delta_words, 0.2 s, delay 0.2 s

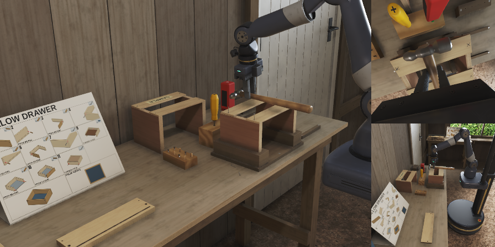R 218 496 1562, 8 99 9, 68 -12 72, 23. Base. Camera 714, -1 36 93, 100 3 0

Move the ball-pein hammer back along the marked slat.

R right 48 down 7 away 49 cw 1 close 23 B500500500
